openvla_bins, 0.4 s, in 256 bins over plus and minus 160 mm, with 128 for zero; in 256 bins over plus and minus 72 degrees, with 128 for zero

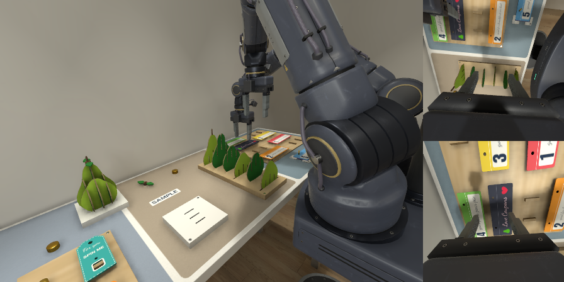R 154 -27 940, 9 94 32, 67 18 -72, 67. L 156 -100 674, 8 94 33, 67 19 -72, 67. Base. Camera 343, -8 -94 -32

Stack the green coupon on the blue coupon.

95 135 151 128 128 128 155 128 128 128 128 128 128 155 128 128 128
